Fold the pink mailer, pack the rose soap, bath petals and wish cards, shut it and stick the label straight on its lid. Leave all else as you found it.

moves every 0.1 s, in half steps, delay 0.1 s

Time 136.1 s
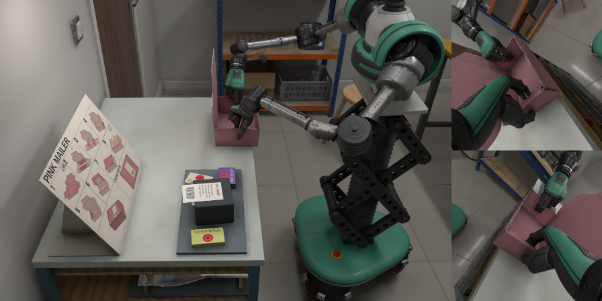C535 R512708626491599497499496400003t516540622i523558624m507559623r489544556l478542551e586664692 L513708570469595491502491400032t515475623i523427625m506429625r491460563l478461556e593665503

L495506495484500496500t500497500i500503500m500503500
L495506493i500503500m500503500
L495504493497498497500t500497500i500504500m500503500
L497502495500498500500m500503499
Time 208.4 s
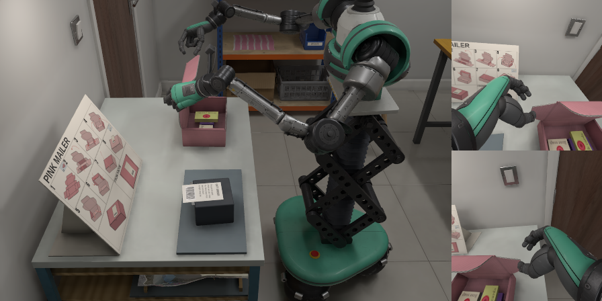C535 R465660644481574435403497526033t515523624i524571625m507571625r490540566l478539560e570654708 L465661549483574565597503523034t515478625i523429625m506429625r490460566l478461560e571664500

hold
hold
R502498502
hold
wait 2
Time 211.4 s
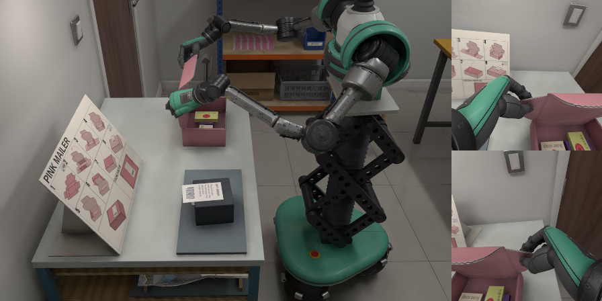C535 R462672634482574435403498526001t515536624i523552625m506553626r490540566l479539559e566659701 L462673560484574565597502523001t515461625i524446626m507443625r490460566l478461560e569668506

Rm499491495r500500497l501500497 Lt502480492i498507496m499510496
Rt502516494i499495498m499490495r500500497l501501497 Lt502482493r500500497l501500497
Rt502515495r500500497l501501498 Lr500500497l501500497
Rr500500497l500500498 Lr500500497
Rr500500497l500500498 Lr500500497l500500498
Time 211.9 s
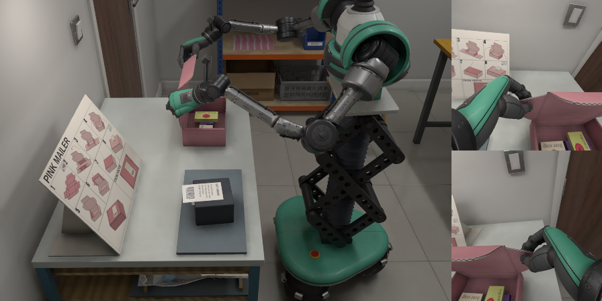C535 R462672634482574435403498525000t515538624i523551624m506553626r490540561l479540555e566659701 L462673560484574565597502522000t515458624i523446625m506444625r490460562l479461556e569668506

Lr500500497l500500498
R502500500500502502500r500501497l500501498 L502500498500498500500
R510502500501514504500 L510502500499486504500i498508497r500499498l500499498
R523502499503528507500 L522502501498472508500
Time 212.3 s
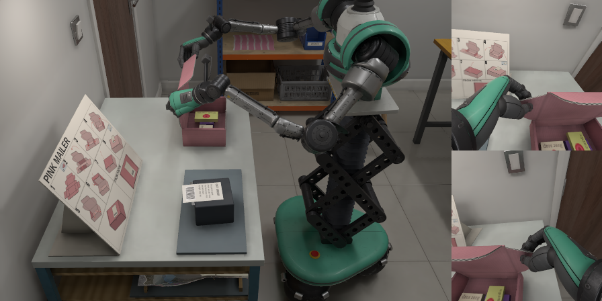C535 R462672634481574435403498526000t515538624i523551624m506553626r490540558l479540553e566659701 L462674560483574565597502523000t515458624i523446625m506444625r490460559l479461553e569669506

R530504496504534509500r500501499l500501499 L528504502497464512500
R530504494504536511500 L530504503497464512500r499499499l500499499
R528508494504536511500e517526489 L530506505498464510500
R528510492502538511500m499489494r499502499e514528485 L529508507500464510500
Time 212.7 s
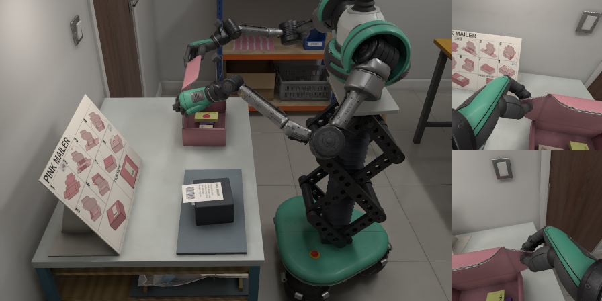C535 R467672634460573444413490549000t515538624i523551624m506554626r490541557l478542551e571665701 L467674560462573557588510546000t515458624i523447625m506443626r490459557l479459552e577676507

R531512489500538510500 L531512509500464510500i499507497m499511495r500499499l500499499
R532514485498536510500 L532514511502464511500e525536532
R531514480499536506500m499487493 L531514515502462509500e520534539
R528514476497536503500 L528512521503462505500
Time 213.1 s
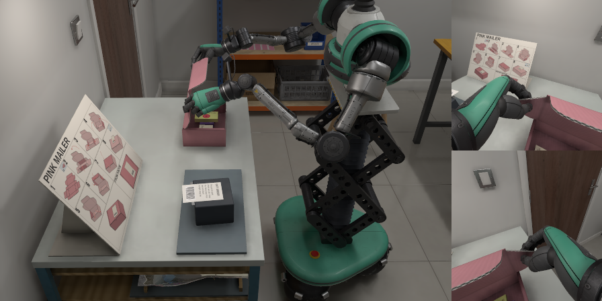C535 R472673633443569455427484567000t514539624i523550624m507555627r490543556l478542551e573670698 L472675561445569547575516564000t514458624i523447625m506443626r490458556l478458551e582681511

R524514468496536499500 L523512526504464499500
R521512462495536497500 L519510533505464495500t503485494m500512494r500499500
R515510454495536497500 L515510542507464495500
R509510451492536498500t501513495i498492497 L512510548508466500500i498510496m500510495
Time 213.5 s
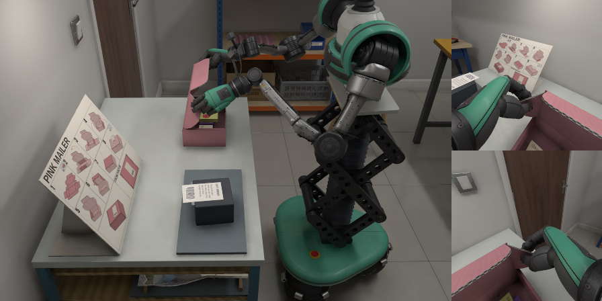C535 R477674629432567469447485584000t516540624i524552625m507553625r490543556l478542551e571676686 L477676564433567533555515582000t515458624i524445625m506445625r490458556l478458551e583687522

R512516458494528507500m498491495 L513516540506474508500t500485494i497511496m500508496
R517524471496518518500t499514495i498492497m498493497e506514473 L518522529504482517500i497511496m500506497
R524532483500506527500e525514508 L525532518500492527500
R529540490505498532500t496515494m500496498e535516524 L530538511497502532500
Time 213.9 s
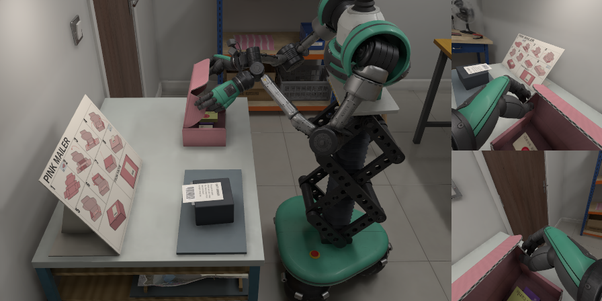C535 R479675623423561481467487593000t519539624i524555626m506549624r490543556l478542551e568680675 L480677570424561521536513592000t518458624i524442626m506447624r490457556l478458551e583690533

R530546493507494534500e540516532 L529544507494508534500t496485494m499505498
R528548494509492535500 L526548504494508536500
R524548495511490533500t495514495m500497498 L522548503492510535500e540498458
R519546496511488533500 L520548504491512533500e530494460
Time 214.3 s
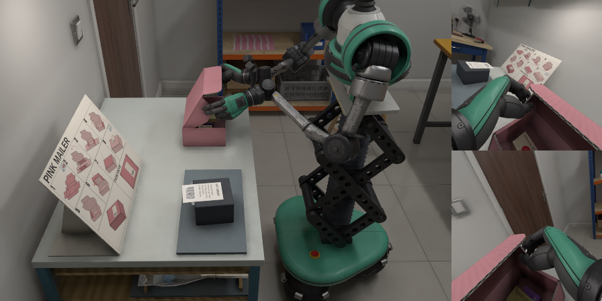C535 R485682623410541483471476593000t519539624i524556626m506549624r490543556l478542551e576683680 L486683570411541520532525592000t518458624i523442626m506447625r490457556l478458551e594692525

R517546498513488534500 L516548504489512532500
R515544497513488532500t494514494i497489496 L514546503489510530500
R509530496508492518500 L507532504492508519500
Rt493514494m500498499 Lt495485494m500504498
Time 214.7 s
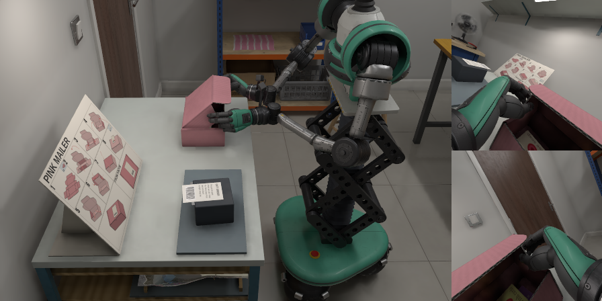C535 R489689624404520480473461588000t519539624i524557626m506549624r490543556l478542551e581684684 L489691569405520523529538588000t518458624i523442626m506448624r490457556l478458551e599691519

L499506506498504500500
hold
hold
R486500497501492496500t495510496i499491497m500499500 L494502507499498494500t496488496i499510497m500502499
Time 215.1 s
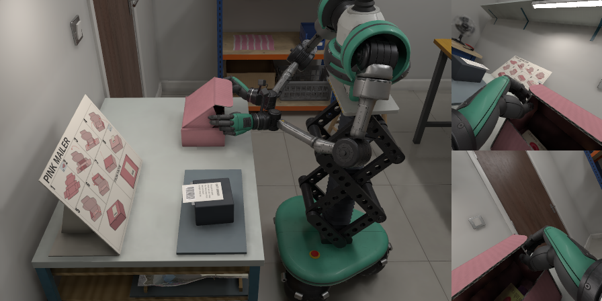C535 R489690624404517479474460588000t518539624i523557626m507550624r490543556l478542551e581684685 L490692569404516524529541587000t518459625i523442626m506448624r490457556l478458551e599691518

R477496501502490492500t498503499i500497499 L490498506498494489500t498496499i500503499m500501500
R479496501502492492500t500499500i500501500m500501500 L492498506t500501500i500499500m500499500
Rt500499500m500502500
Rt500498500i500502500m500502500 Lt500502500i499499500m500498500
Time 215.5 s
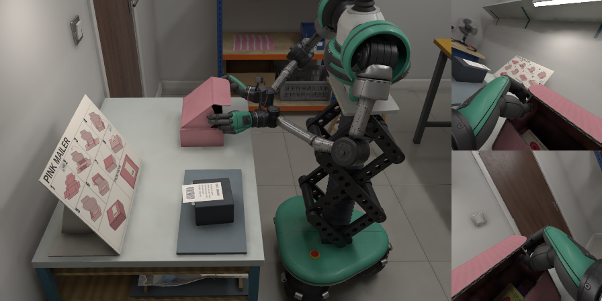C535 R487690624405520475469460586001t518538624i523558626m507550625r490543556l478542551e580682687 L489692570404520521528540587001t518460625i524440626m506447625r490457556l478458551e599691520

Rt500498500i500502500m500502500 Lt500503500i499499500m500497500
Rt499494500i499504500m500507500r500499501l500499501 Lt499507500i499496499m500494500r500501501l500501501
Rt498489500i500509499m500516500r500499502l500500503 Lt498512499i500491498m500489500r500502504l501503503
Rt498485500i500515498m500519499r500498506l500499503 Lt498515500i500485498m500485501l500501504
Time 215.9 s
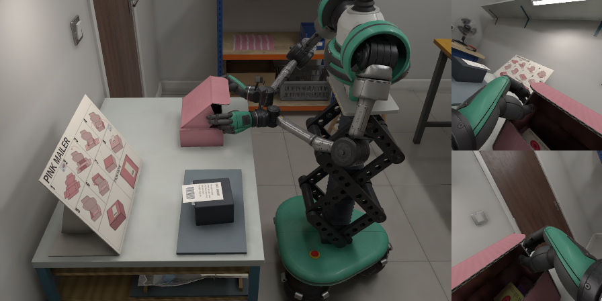C535 R486690624405521475468460586008t518535624i523563626m507555625r490543556l478541551e580682687 L489692570405521522528540587008t518463625i523436626m506443625r490457556l478458551e599691520

Rt498489500i501514498m499515500r500499504l501498506 Lt498512500i501490500m500488501r500501507l500501503
Ri501505500m500506501r500499507 Li501497500m500493500l501500505
Rt499498500i501498501m500501501l500500503 Li501503501r500500504l501501504
Ri500496501r500499503l500500502 Li500503500r500500502l501500504
